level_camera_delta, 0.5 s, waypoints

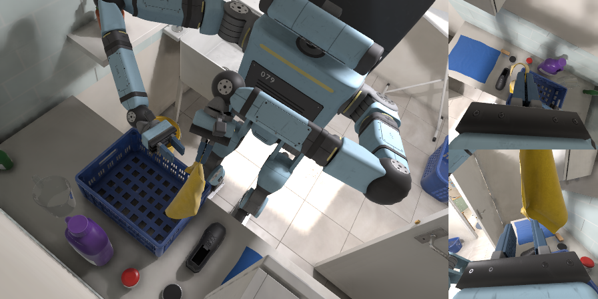R 21 820 464, 71 -5 -71, -71 0 -71, 30. L 80 646 362, -22 71 -67, -95 1 31, 2. Camera 2107, 17 84 51, 98 -20 0

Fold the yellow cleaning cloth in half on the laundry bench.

R500500500 L500500500500500500498
